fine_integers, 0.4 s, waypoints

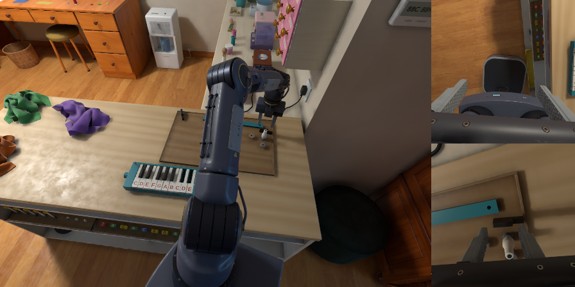R 34 -763 851, 0 0 -100, -100 -8 0, 47. L 374 43 1175, 0 0 -100, 0 -100 0, 110. Base. Head -68 52. Camera -1 -72 1535, 23 -57 -79, -93 -37 0
3445,-76281,85124,23044,-21314,52,4676,37448,4313,117485,-31405,-5,26,11000,0,0,0,-11897,9034

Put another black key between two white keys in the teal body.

3535,-76145,85028,23052,-21292,50,4676,37446,4294,117482,-31412,-1,14,11000,0,-3,1,-11895,9034
